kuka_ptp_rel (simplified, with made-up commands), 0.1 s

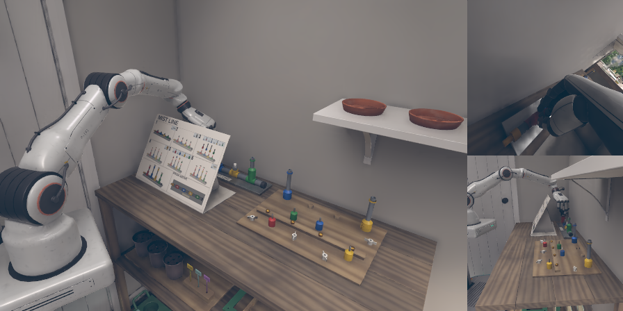R joints -39 54 53 -64 87 70, 723 379 111, 0 0 -100, 72 -70 0, 7, tips 19 50 177, 34 80 178, 8 77 177, -14 61 79, -31 59 72. Torso joints 488. Base. Camera 110 -726 639, 52 74 -41, 82 -57 2

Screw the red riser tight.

PTP_REL {A1 0.79, A2 -3.40, A3 5.82, A4 2.47, A5 -8.82, A6 -2.44}
GRIP(11.8)
SET_thumb({thumb_x 0.0, thumb_y -1.4, thumb_z -0.4})
SET_index({index_x 0.0, index_y 1.4, index_z 0.0})
SET_middle({middle_x -0.1, middle_y 1.2, middle_z -0.1})
